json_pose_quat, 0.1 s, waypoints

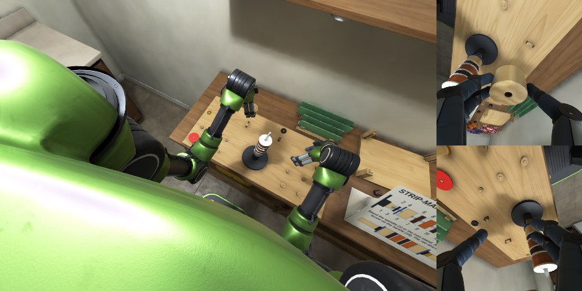R 480 -163 251, 12 29 -95, -91 41 1, 67, tips 0 -43 145, 12 41 147, -12 41 147. L 555 124 300, 13 -29 -95, 92 39 0, 46, tips 0 32 145, 12 -31 147, -12 -32 147. Base. Camera 85 30 911, 35 20 -91, 50 -87 0
{"right": {"position": [0.480, -0.163, 0.251], "rotation": [0.134, -0.535, 0.829, 0.091], "gripper": 0.067, "thumb": [0.000, -0.043, 0.145], "index": [0.012, 0.041, 0.147], "middle": [-0.012, 0.041, 0.147]}, "left": {"position": [0.555, 0.124, 0.300], "rotation": [0.135, 0.546, 0.822, -0.087], "gripper": 0.046, "thumb": [0.000, 0.032, 0.145], "index": [0.012, -0.031, 0.147], "middle": [-0.012, -0.032, 0.147]}, "base": [0.000, 0.000, 0.000]}

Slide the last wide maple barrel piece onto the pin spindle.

{"right": {"position": [0.494, -0.228, 0.239], "rotation": [0.136, -0.465, 0.871, 0.076]}, "left": {"position": [0.523, 0.076, 0.348], "rotation": [0.136, 0.537, 0.828, -0.088], "gripper": 0.032, "thumb": [0.000, 0.024, 0.143], "index": [0.012, -0.024, 0.146], "middle": [-0.012, -0.024, 0.145]}}
